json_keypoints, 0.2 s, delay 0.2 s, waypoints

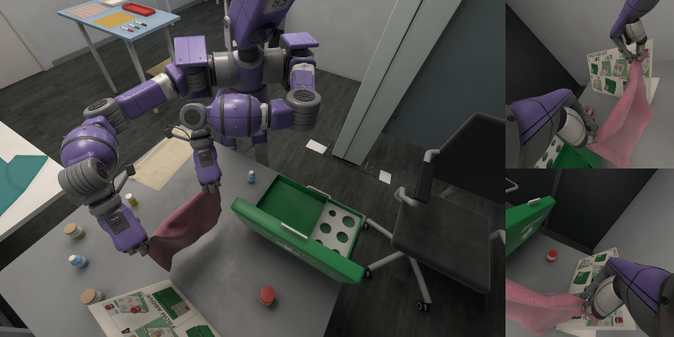R 585 -356 1053, 0 0 -100, 87 49 0, 2, tips 13 32 125, 24 49 125, 6 50 125, -10 43 56. L 443 -187 1053, 1 0 -100, -99 -15 0, 1, tips 14 -35 125, 23 -50 125, 6 -52 125, -10 -43 56. Base. Camera 840 -127 1648, -60 12 -79, 18 98 1
{"right": {"points": [585.0, -356.6, 1173.4, 575.1, -361.8, 1053.4, 594.5, -350.9, 1053.4], "thumb": [13.5, 32.5, 124.6], "index": [24.1, 49.2, 125.4], "middle": [5.9, 50.1, 125.4], "ring": [-10.3, 42.8, 55.5]}, "left": {"points": [442.6, -186.4, 1173.0, 433.0, -188.2, 1053.0, 453.5, -184.9, 1053.1], "thumb": [13.5, -34.9, 125.0], "index": [23.2, -49.7, 125.4], "middle": [6.0, -51.6, 125.4], "ring": [-10.0, -42.8, 55.8]}, "base": [0.0, 0.0, 0.000]}

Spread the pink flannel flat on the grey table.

{"right": {"points": [601.1, -336.3, 1184.4, 591.9, -341.1, 1064.5, 609.3, -331.2, 1064.4], "thumb": [17.2, 51.8, 118.6], "index": [21.2, 40.2, 122.1], "middle": [5.3, 42.5, 121.4], "ring": [-10.3, 42.9, 55.4]}, "left": {"points": [468.4, -157.8, 1184.0, 459.0, -159.3, 1064.0, 478.8, -156.6, 1064.1], "thumb": [17.0, -55.7, 117.6], "index": [20.6, -40.0, 121.3], "middle": [5.4, -43.5, 121.2], "ring": [-10.0, -42.1, 56.4]}, "base": [-0.1, 0.1, 0.000]}
